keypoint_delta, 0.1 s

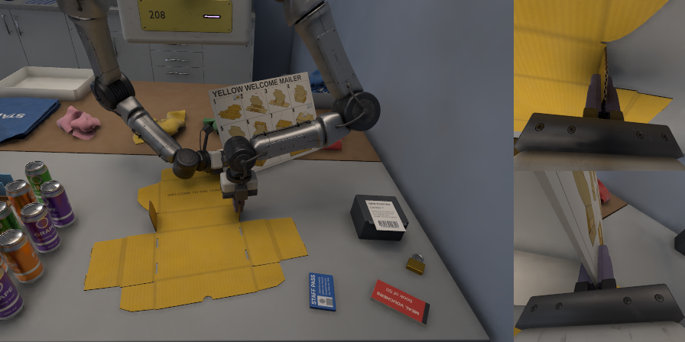R -39 594 893, 86 12 50, 49 -50 -71, 3. L -19 620 682, 0 100 -1, 97 0 23, 2. Base. Camera 664, 3 59 81, 100 -6 0

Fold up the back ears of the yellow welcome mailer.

R500501502501498498497503505 L500501499495500501504500503 B500500500
